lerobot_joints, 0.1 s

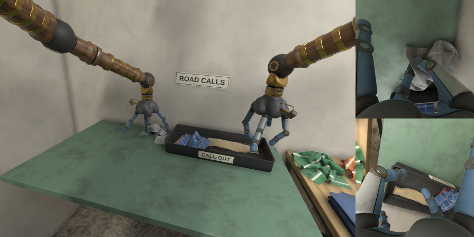R joints 55 93 -119 97 90 -60 -28, 669 -375 170, 0 1 -100, 35 94 1, 59, tips 0 -40 179, 146 0 158, 0 39 179, -146 0 158. L joints 24 72 -108 54 85 -65 -110, 822 193 43, 1 0 -100, 82 58 0, 0, tips 0 11 182, 128 0 171, 1 -8 183, -119 0 175. Torso joints 478. Base. Camera -42 -196 485, 90 22 -36, 26 -96 6
{"right_j1.pos": 54.8, "right_j2.pos": 93.3, "right_j3.pos": -119.4, "right_j4.pos": 97.4, "right_j5.pos": 89.9, "right_j6.pos": -59.9, "right_j7.pos": -27.8, "right_grip.pos": 30, "right_thumb_x.pos": 0.0, "right_thumb_y.pos": -39.5, "right_thumb_z.pos": 179.0, "right_index_x.pos": 146.0, "right_index_y.pos": 0.0, "right_index_z.pos": 157.5, "right_middle_x.pos": 0.1, "right_middle_y.pos": 39.4, "right_middle_z.pos": 179.0, "right_ring_x.pos": -146.1, "right_ring_y.pos": 0.0, "right_ring_z.pos": 157.5, "left_j1.pos": 23.6, "left_j2.pos": 72.1, "left_j3.pos": -108.0, "left_j4.pos": 54.2, "left_j5.pos": 84.9, "left_j6.pos": -64.5, "left_j7.pos": -110.1, "left_grip.pos": 0, "left_thumb_x.pos": 0.0, "left_thumb_y.pos": 10.8, "left_thumb_z.pos": 182.4, "left_index_x.pos": 128.3, "left_index_y.pos": 0.2, "left_index_z.pos": 171.4, "left_middle_x.pos": 0.6, "left_middle_y.pos": -7.6, "left_middle_z.pos": 182.7, "left_ring_x.pos": -119.3, "left_ring_y.pos": 0.1, "left_ring_z.pos": 175.4, "t1.pos": 477.7, "forward.pos": 0.0, "left.pos": 0.0, "turn_left.pos": 0.0}

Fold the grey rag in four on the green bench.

{"right_j1.pos": 56.0, "right_j2.pos": 93.0, "right_j3.pos": -118.8, "right_j4.pos": 98.5, "right_j5.pos": 90.5, "right_j6.pos": -59.4, "right_j7.pos": -27.3, "right_grip.pos": 31, "right_thumb_x.pos": 0.0, "right_thumb_y.pos": -39.7, "right_thumb_z.pos": 179.0, "right_index_x.pos": 146.4, "right_index_y.pos": 0.0, "right_index_z.pos": 157.7, "right_middle_x.pos": 0.1, "right_middle_y.pos": 39.7, "right_middle_z.pos": 178.9, "right_ring_x.pos": -146.2, "right_ring_y.pos": 0.0, "right_ring_z.pos": 157.3, "left_j1.pos": 26.5, "left_j2.pos": 74.2, "left_j3.pos": -107.5, "left_j4.pos": 59.8, "left_j5.pos": 84.4, "left_j6.pos": -66.5, "left_j7.pos": -107.8, "left_grip.pos": 0, "left_thumb_x.pos": 0.0, "left_thumb_y.pos": -7.5, "left_thumb_z.pos": 172.3, "left_index_x.pos": 125.3, "left_index_y.pos": 0.2, "left_index_z.pos": 172.4, "left_middle_x.pos": -0.4, "left_middle_y.pos": 16.0, "left_middle_z.pos": 170.1, "left_ring_x.pos": -115.9, "left_ring_y.pos": 0.1, "left_ring_z.pos": 177.3, "t1.pos": 477.7, "forward.pos": 0.0, "left.pos": 0.1, "turn_left.pos": 0.0}
